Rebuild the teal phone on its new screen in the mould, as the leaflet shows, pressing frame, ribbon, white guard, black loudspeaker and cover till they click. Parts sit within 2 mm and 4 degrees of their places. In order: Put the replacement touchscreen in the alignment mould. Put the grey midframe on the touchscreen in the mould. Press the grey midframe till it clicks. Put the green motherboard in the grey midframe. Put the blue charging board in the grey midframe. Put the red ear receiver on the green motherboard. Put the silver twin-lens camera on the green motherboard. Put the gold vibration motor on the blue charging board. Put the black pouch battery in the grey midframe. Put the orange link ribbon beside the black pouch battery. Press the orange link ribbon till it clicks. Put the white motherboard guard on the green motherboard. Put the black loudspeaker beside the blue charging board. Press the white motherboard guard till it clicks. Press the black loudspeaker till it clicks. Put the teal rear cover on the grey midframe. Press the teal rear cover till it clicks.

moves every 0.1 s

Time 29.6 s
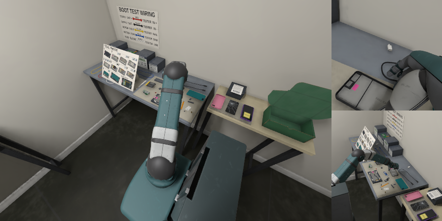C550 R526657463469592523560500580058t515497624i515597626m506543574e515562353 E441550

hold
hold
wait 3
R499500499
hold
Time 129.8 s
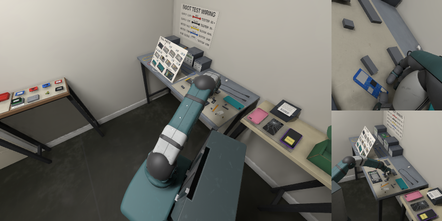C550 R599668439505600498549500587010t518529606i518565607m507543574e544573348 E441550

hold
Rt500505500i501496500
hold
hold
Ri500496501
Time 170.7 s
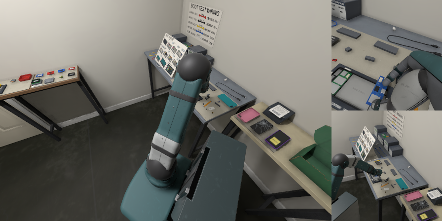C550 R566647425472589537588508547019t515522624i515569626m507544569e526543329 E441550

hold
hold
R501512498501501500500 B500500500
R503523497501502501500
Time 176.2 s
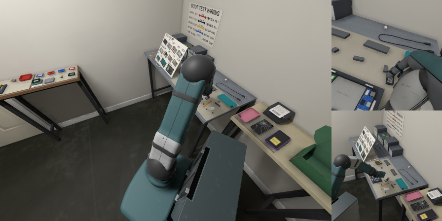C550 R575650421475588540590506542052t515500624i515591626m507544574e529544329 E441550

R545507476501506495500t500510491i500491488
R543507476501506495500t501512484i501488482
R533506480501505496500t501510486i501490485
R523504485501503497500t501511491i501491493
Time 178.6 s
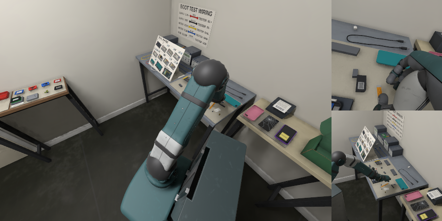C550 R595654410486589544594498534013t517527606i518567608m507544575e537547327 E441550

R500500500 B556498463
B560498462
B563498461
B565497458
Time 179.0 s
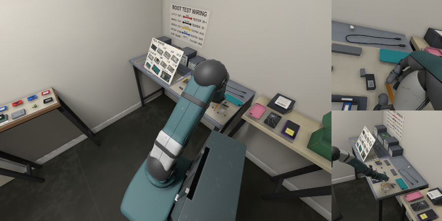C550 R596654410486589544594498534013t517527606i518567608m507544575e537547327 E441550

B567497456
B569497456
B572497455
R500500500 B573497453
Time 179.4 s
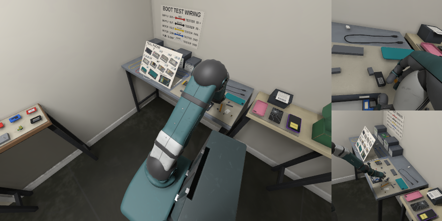C550 R596654410486589544594498533013t517527606i518567608m507544575e537547327 E441550

B574496452
B575496451
B576496453
B576497453
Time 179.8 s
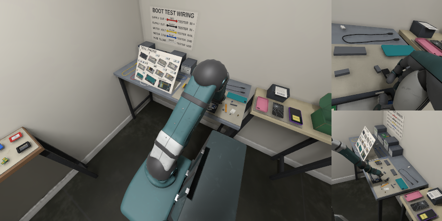C550 R596654410486589544594498533013t517527606i518567608m507544575e538547327 E441550

B576496452
B575496451
B574496453
B574497454
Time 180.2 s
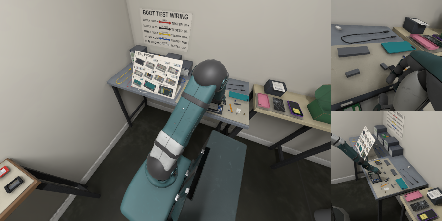C550 R596654410486589544594498533013t517527606i518567608m507544575e537547327 E441550

B573497454
B571497454
B568497455
B566497458
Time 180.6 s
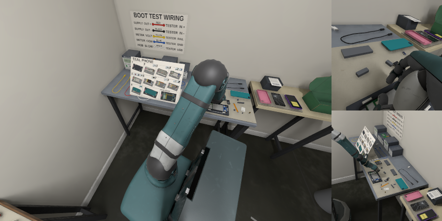C550 R596654410486589544594498533013t517527606i518567608m507544575e538547327 E441550

B564497459
B562497461
B558497464
B555498466
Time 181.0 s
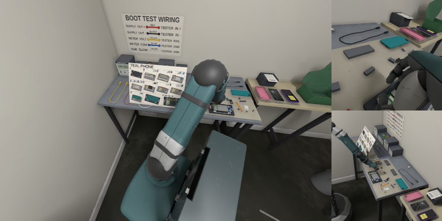C550 R596654410486589544594498533013t517527606i518567608m507544575e538547327 E441550

R500500500 B551498469
B548498471
B544498474
B540499478
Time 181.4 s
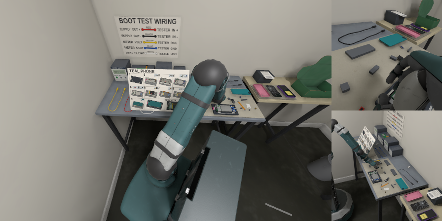C550 R596654410486589544594498533013t517527606i518567608m507544575e538547327 E441550

B535499481
B531499483
R500500500 B526499485
B522500489
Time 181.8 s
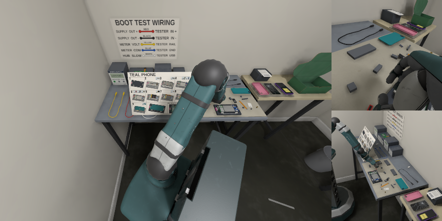C550 R596654410486589544594498533013t517527606i518567608m507544575e538547327 E441550

B517500492
B512500494
B507500495
hold
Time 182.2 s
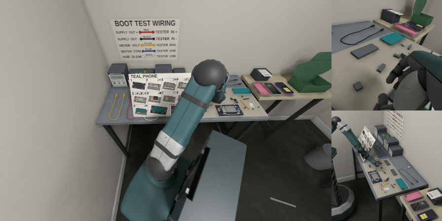C550 R596654410486589544594498534013t517527606i518567608m507544575e537547327 E441550

hold
R501502499 B500500500
R503510497500501500500
R506519494
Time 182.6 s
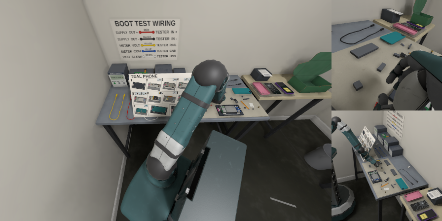C550 R596656409486589544594498533013t517527606i518567608m507544575e538547327 E441550

R506521495500501499500
R503517497
R501509499
hold
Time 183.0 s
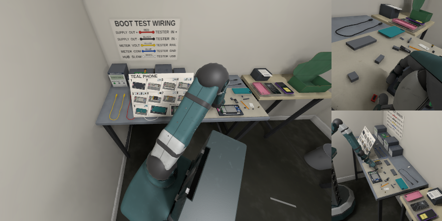C550 R598663408487589544595497532013t517527606i518567608m507544575e541551330 E441550

R500500500
hold
R499501501
R495505504500500501500
R492509508501499501500
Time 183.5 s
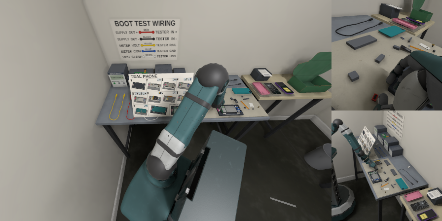C550 R597664409487589544595498532013t517527606i518567608m507544575e541551331 E441550

R493512506
R497512502
R500507500
hold
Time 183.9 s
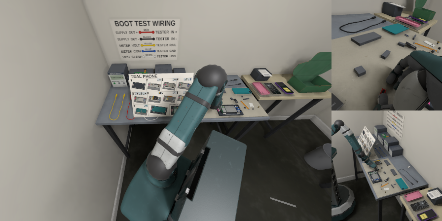C550 R595667410487588545594497533013t517527606i518567608m507544574e542554333 E441550

R499503500
hold
Rt501505500i501495500
hold
Ri500495500
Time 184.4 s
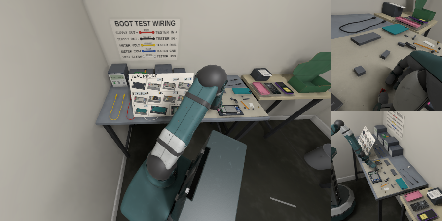C550 R596667410487589545594497533008t518530606i518563608m506543574e542554333 E441550

Rt500502500i500495500
Ri500495500
Rt500502500i501495500
Rt500503500i501495500
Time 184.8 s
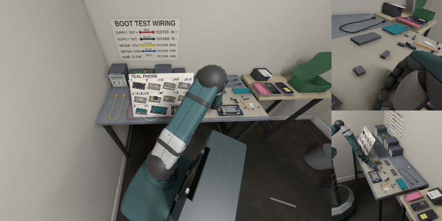C550 R596667410487589545594497533003t518533606i518557608m506543574e542554333 E441550

Rt500504500i501495500
Rt500504500i500495500
Rt500503500
Rt500503500
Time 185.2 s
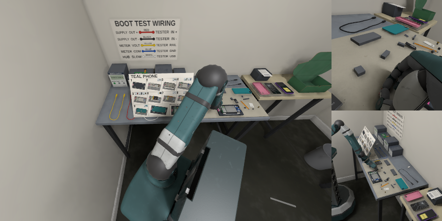C550 R596667410487589545594497533000t518537607i519552608m506543574e542554333 E441550

Rt500503500
Rt500504499
Rt500505499i500499499
Rt500501499i500497499m500500499
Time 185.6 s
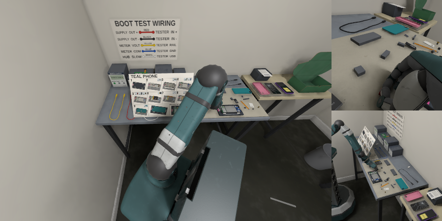C550 R596667410487589545594497533000t518540607i519552608m506543574e542554333 E441550

Rt500501499i501497498m500500497
hold
Rm500500497
R498500501m500500497
R498496501m500500497
R499493501m500500497
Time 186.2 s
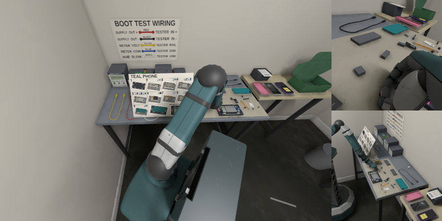C550 R595667410486589544594498533000t517539606i520551608m506544570e542553332 E441550

R499493500
R500495500
R500498500
hold
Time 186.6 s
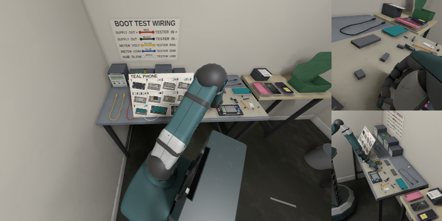C550 R595665410486589544594498533000t517539606i520551608m506544568e541552332 E441550

hold
R500500500499499500500t500501499i500499499m500500501
R500500500497498499500t500496500i499506500m500500503
R500499500497497499500t500490501i498513500m500500502
R500499501497497499500t500490500i498514500m500500502
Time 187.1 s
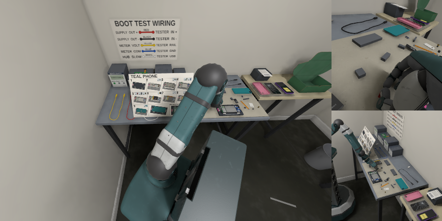C550 R595665410486590541593498536000t517536606i519557608m506544570e541552332 E441550

R500499501498497498500t500491501m500500502
R500500501498497498500t500496500
R500499500497497499500t500498500m500500503
R500499500497497499500
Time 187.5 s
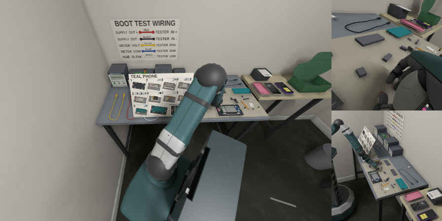C550 R595664410486592537592497540012t517528607i517566608m506544573e541552332 E441550

R500499500497497499500
R499500501498497499500
R499499501498497498500
R500499500498497499500
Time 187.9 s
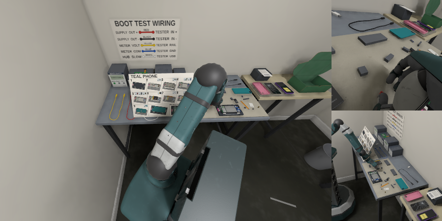C550 R595664410487593533590497544012t517528607i517566608m506544574e541552332 E441550

hold
hold
hold
R500506501500499499500
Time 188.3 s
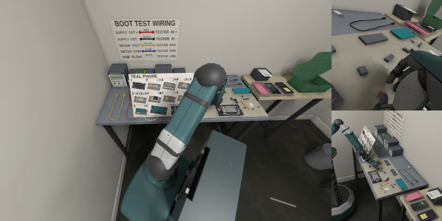C550 R595664410487594532589497545012t517528606i517566608m506544574e541552332 E441550

R500511501
R500511501
R500507500
hold
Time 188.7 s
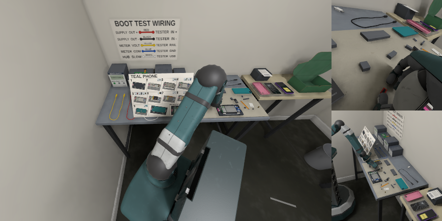C550 R595668411487594532589496546012t518528606i517566608m506544574e542554333 E441550

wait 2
Rt500505500i501495500
hold
Ri501495500
Ri500495500
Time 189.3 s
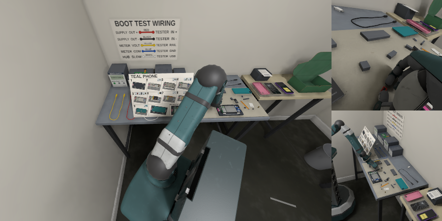C550 R595668411487594532589496546006t518532606i518562608m506544574e542554333 E441550

Ri500495500
Rt499498500i500495500
Rt500496500i501495500
Ri501495500
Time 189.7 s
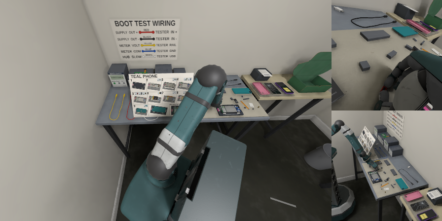C550 R595668411487594532589496546003t517531606i519556608m506544574e542554333 E441550

Ri501495500
Rt500503500i500499499
Rt500505499m500500497
hold
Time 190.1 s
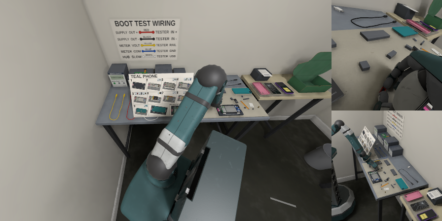C550 R595668411487594532589496546003t518531606i519555608m506544573e542554333 E441550

Rt500502499i500498498m500500497
Rm500500497
hold
Rm500500497
hold
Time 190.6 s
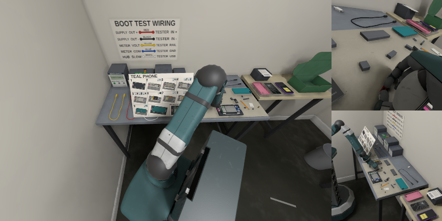C550 R595668411487594532589496546003t518532606i519556608m506544568e542554333 E441550

R500499501
R500494501
R500492500m500500499
Rt500500499
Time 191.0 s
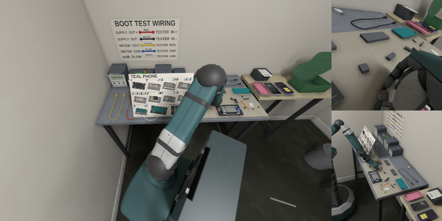C550 R595666411487594532589496546003t518532606i519556608m506544567e541553333 E441550

hold
Rm500500501
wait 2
R500488500
R498477502500499500500
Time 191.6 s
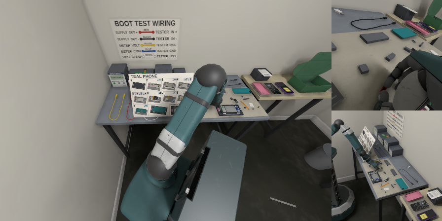C550 R595664410487594532589496546003t518532606i519555608m507544568e541552332 E441550

R488471507500497500500
R478472513500496500500
R476480514501496501500
R480489511501497501500
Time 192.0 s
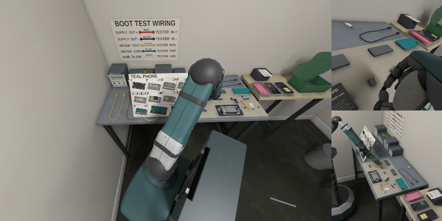C550 R588653415486594532587496550003t518532606i519555608m507544568e535546329 E441550

R488496506
R495499503500499500500
hold
hold
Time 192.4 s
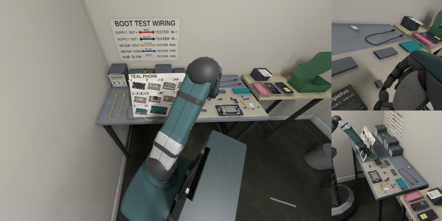C550 R585652416485594532586496551003t518532606i519555608m507544568e533546329 E441550

hold
hold
hold
R499500500
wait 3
B499500501
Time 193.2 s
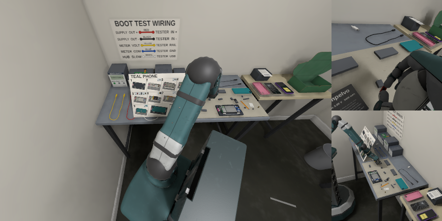C550 R585652416485594532586496551003t518532606i519555608m507544568e533546329 E441550

B495500504
B489500508
R501500500 B484500512
B478500516
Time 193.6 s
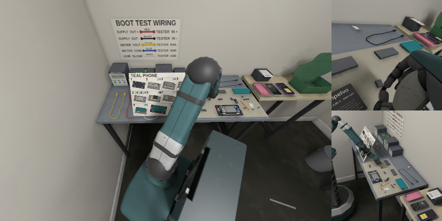C550 R585652416485594532586496551003t518532606i519555608m507544568e533546329 E441550

B473500520
R500500500 B467499525
B462499529
B457499531
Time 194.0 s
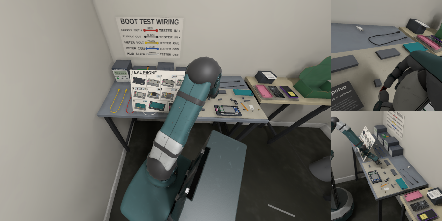C550 R585652416485594532586496552003t518532606i519555608m507544568e533546329 E441550

B453499534
B449498538
B445498541
R499500500 B441498543
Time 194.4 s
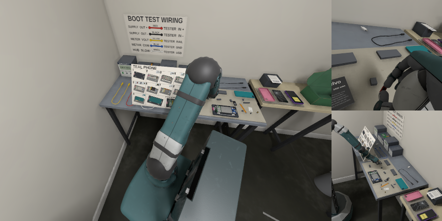C550 R585652416485594532586496552003t518532606i519555608m507544568e533546329 E441550

B437497546
B435497549
B432497550
R500500500500500500500 B430497551
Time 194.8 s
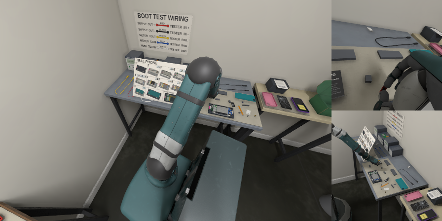C550 R584652416485594532586496552003t518532606i519555608m507544568e533546329 E441550

B428496553
B426496554
R500500501 B425496554
B425496554
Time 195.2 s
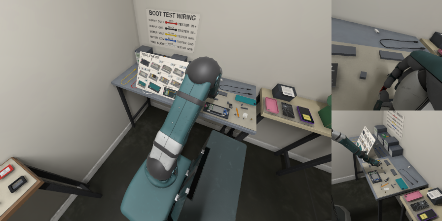C550 R584652417485593532586496552003t518532606i519555608m507544568e533546329 E441550

B425496555
B426496554
B426496554
B428496552
